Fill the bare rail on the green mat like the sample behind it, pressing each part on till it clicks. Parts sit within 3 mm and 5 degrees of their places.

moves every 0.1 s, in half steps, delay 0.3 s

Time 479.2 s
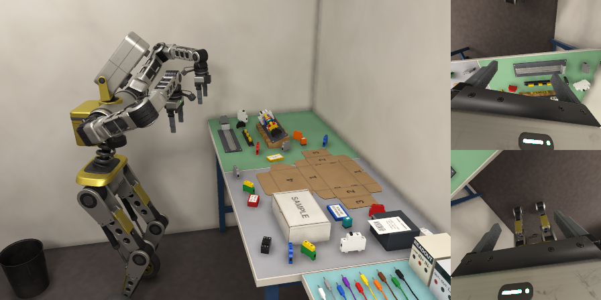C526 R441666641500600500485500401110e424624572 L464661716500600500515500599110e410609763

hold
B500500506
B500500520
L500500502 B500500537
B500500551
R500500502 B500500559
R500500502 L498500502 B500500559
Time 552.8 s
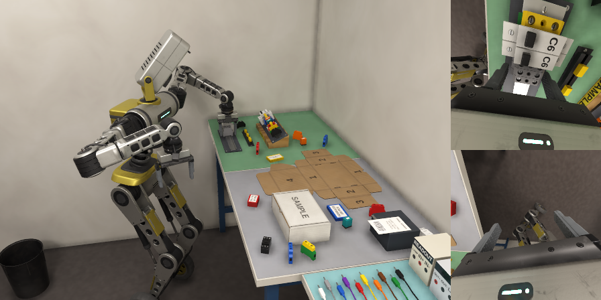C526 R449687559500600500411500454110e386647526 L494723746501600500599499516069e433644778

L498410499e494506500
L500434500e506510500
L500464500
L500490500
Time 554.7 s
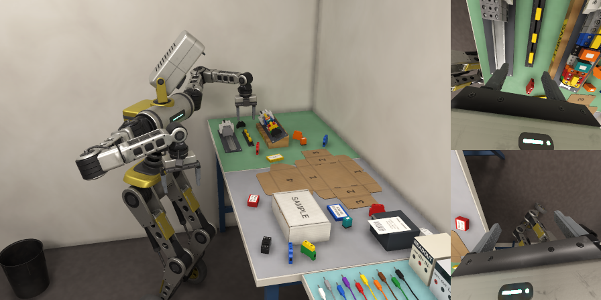C526 R456687546500600500407500464110e389647521 L523694727500600500600500504069e457644768

B526499479
L496498504500500500500 B511500490
B501500490
B498500477
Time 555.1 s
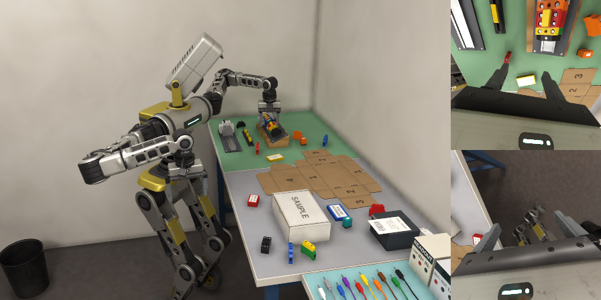C526 R462688531500600500403500475110e394647514 L550695703500600500600500493069e494644749

B499500459
R500502498 L502500496 B500500446
B500500439
B500500439
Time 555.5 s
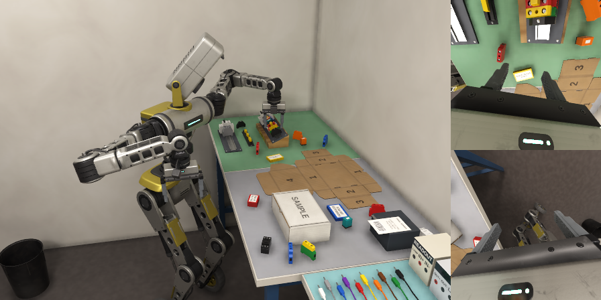C526 R455687530500600500402500482110e385647517 L554694695500600500599500485069e502644745

L500500500 B501500446
R500500500 B501500459
B500500476
L498500502
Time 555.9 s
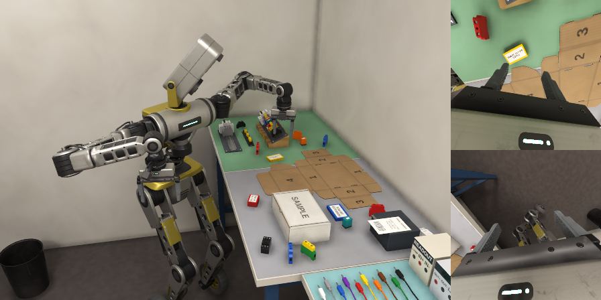C526 R437687529500600500400500499110e368647526 L562694676500600500595500469069e517644735

R502500501 L499500504
R502500500
hold
hold
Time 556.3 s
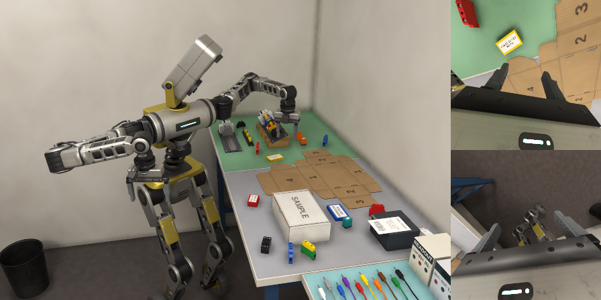C526 R430687529500600500400500505110e360647532 L564694668500600500593500464069e524644728

hold
L535500525500476500500
L569500549500448500509
L589502563500434500500
L598500569500428500500
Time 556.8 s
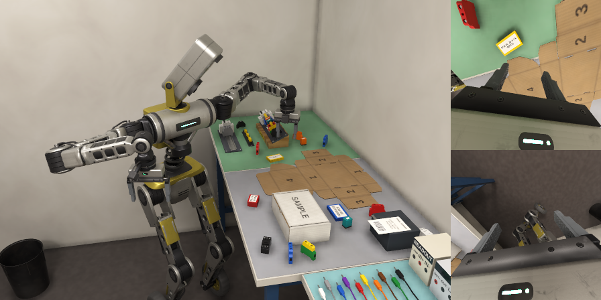C526 R430687529500600500400500505110e360647532 L564694668500600500593500464069e524644728

L601500573500424500500e531510482
L604500574502422500500
L604500574502422500500
L601500571501420498500
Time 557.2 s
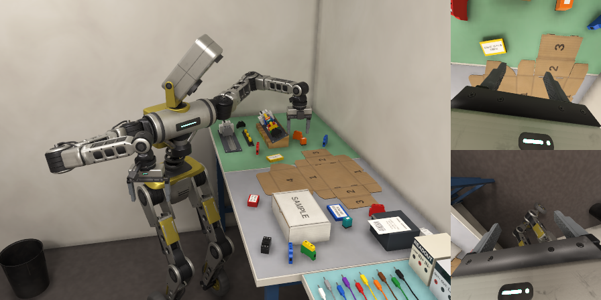C526 R430687529500600500400500505110e360647532 L582694682500600500600501510078e526643727

L582502559501416498500
L562506545502414500500
L559512542501438498500
L565520542501466498500
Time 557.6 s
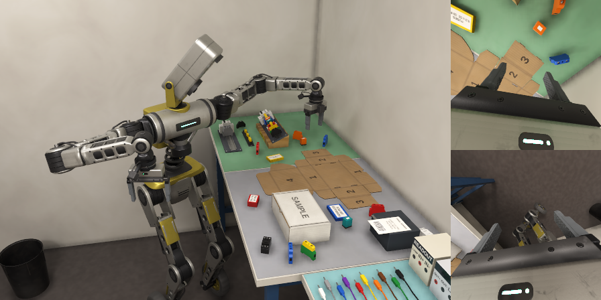C526 R430687529500600500400500505110e360647532 L606694700499600499571501571078e539646719

L559532540502480500500
L541550527
L525552517
L512528509
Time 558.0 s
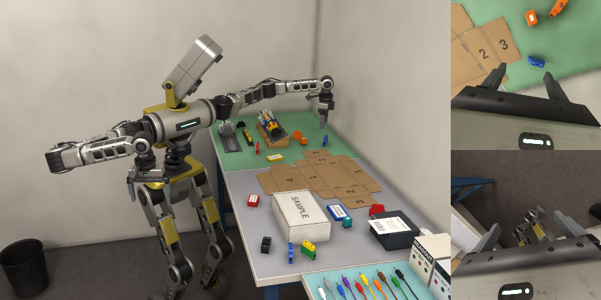C526 R430687529500600500400500505110e360647532 L619698710499600500537501593078e549651708

L505506503
hold
hold
hold
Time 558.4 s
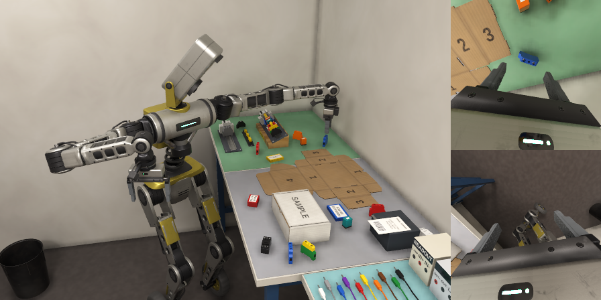C526 R430687529500600500400500505110e360647532 L624706714499600500535500594078e553654702

L499526504500512500500
L498552509500520500500
L500568508500516500500
L501570504
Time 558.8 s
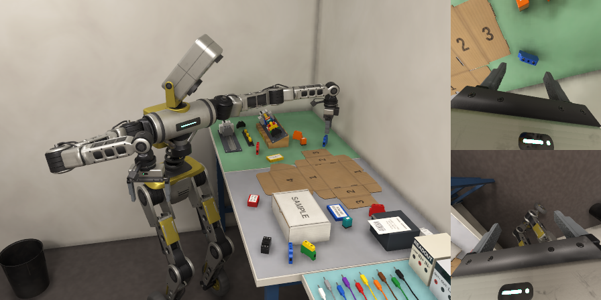C526 R430687529500600500400500505110e360647532 L624707714500600500536500593078e553654702

L500562500
L500546500
L500524500
hold
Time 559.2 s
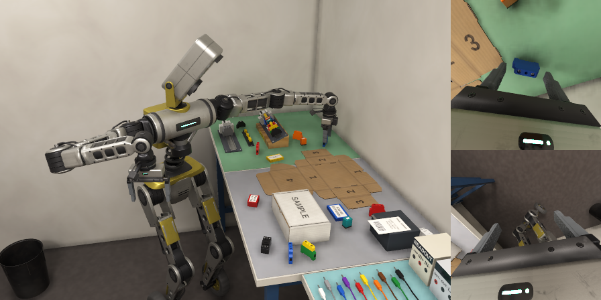C526 R430687529500600500400500505110e360647532 L624721715500600500545500589078e553657701

L500500500
L500500502500500498460
L500500502500500500460
L500498500500500500460
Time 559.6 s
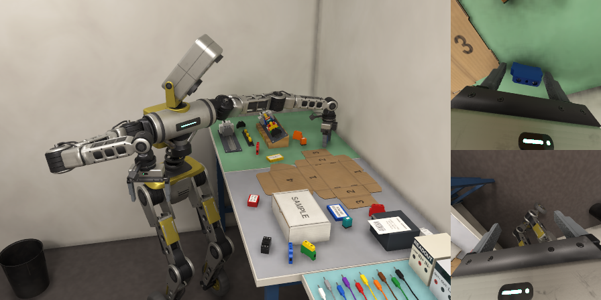C526 R430687529500600500400500505110e360647532 L624726715500600500545500589078e554660700

L499500496498500500490
L498500500500500500490
L500500500500500500490
hold
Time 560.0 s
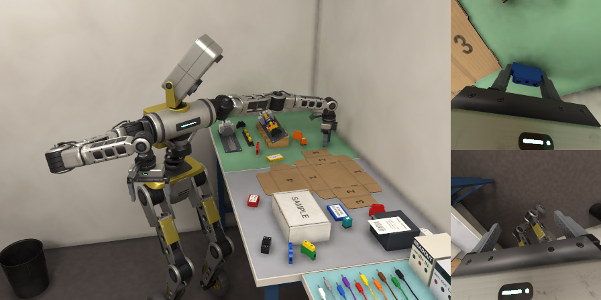C526 R430687529500600500400500505110e360647532 L624726715500600500545500589055e554660700

hold
hold
hold
hold
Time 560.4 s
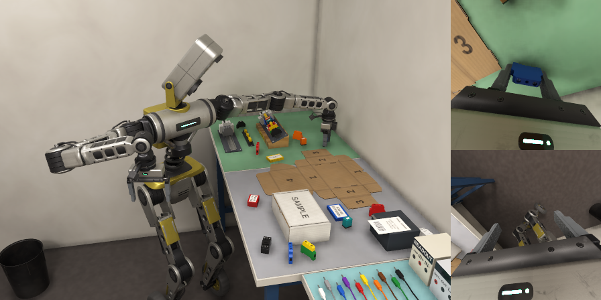C526 R430687529500600500400500505110e360647532 L624726715500600500545500589055e554660700

L501460498
L500416498
L492390494
L484386483500504500500
L467404465500520500500
L451426448500538500500e459470555
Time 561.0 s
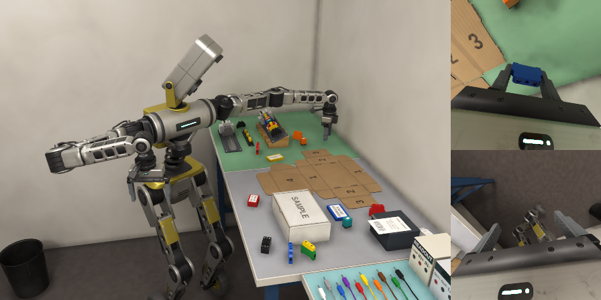C526 R430687529500600500400500505110e360647532 L623714715500600500545500589055e553656702

L437450433499552502500e456478549
L425474417499564502500e455480545
L423492417499562502500e463484535
L434500431499550502500
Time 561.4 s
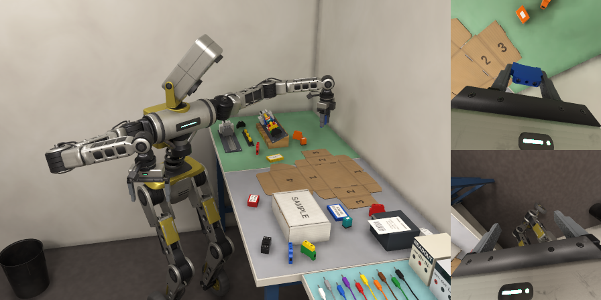C526 R430687529500600500400500505110e360647532 L614693704501600500566499575055e543648715

L458504454499532502500
L483504479499514502500
hold
hold
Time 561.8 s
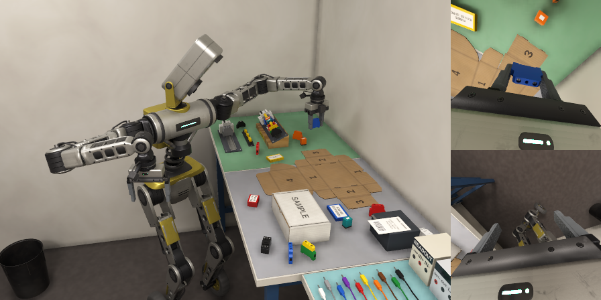C526 R430687529500600500400500505110e360647532 L601692690501600500588499548055e537645720

B500500499
B500500493
B500500483
B500500471
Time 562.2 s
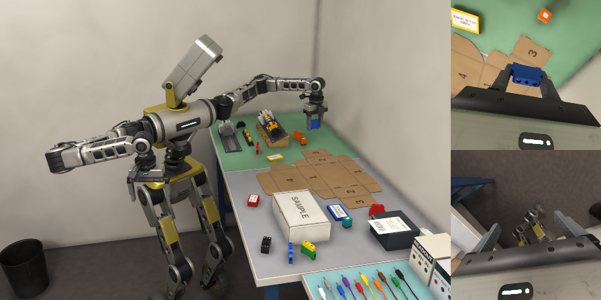C526 R430687529500600500400500505110e360647532 L600692688500600500589500545055e536645721

L499500498 B500500460
R498500501 B500500450
L499498498 B500500441
L499498498 B500500434
